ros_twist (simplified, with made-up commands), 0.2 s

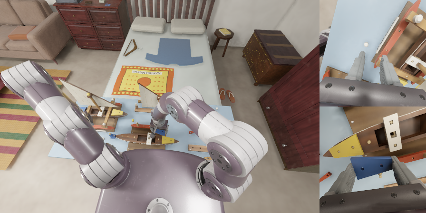R 326 37 137, 1 -1 -100, 12 99 -1, 79. L 296 466 161, 0 0 -100, 95 30 0, 35. Base. Head 5 57. Camera 12 9 915, 54 5 -84, 9 -100 0

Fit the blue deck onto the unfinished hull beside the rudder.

right_twist: {linear: {x: -0.043, y: 0.233, z: 0.048}, angular: {x: 0.00, y: 0.01, z: 0.07}}
right_gripper: {position: 0.069}
left_twist: {linear: {x: 0.000, y: 0.000, z: 0.000}, angular: {x: 0.00, y: 0.00, z: 0.00}}
left_gripper: {position: 0.035}
cmd_vel: {linear: {x: 0.000, y: 0.000}, angular: {z: 0.00}}
head: {pan: 0.00, tilt: 0.00}
